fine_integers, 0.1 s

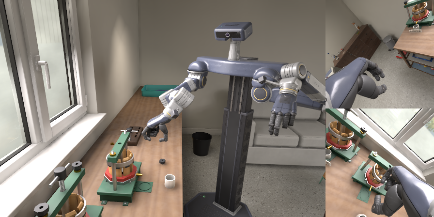R 624 -28 289, 1 -2 -100, 59 -81 2, 20, tips 17 22 107, 17 72 108, 6 43 74, -10 40 66, -22 39 60. L 397 382 403, 0 0 -100, -98 -17 0, 16, tips 15 -31 125, 24 -63 125, 6 -63 125, -10 -41 66, -21 -39 60. Base. Camera 1238 610 735, -68 -66 -31, -70 72 1
62414,-2804,28944,29641,9685,-27,2029,1664,2224,10654,1677,7183,10822,625,4324,7374,-1011,4007,6574,-2158,3924,5989,39676,38226,40303,-24057,20190,-33,1632,1524,-3128,12483,2388,-6253,12530,605,-6265,12518,-978,-4063,6575,-2109,-3898,5952,0,0,0

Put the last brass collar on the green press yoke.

63299,-6832,29283,29265,10997,-29,2116,1665,2139,10654,1680,7189,10818,627,4325,7385,-1016,3999,6576,-2140,3925,5959,39644,38103,40358,-24046,20181,-19,1660,1537,-3195,12485,2386,-6259,12529,604,-6327,12517,-982,-4068,6589,-2079,-3893,5945,11,18,-1
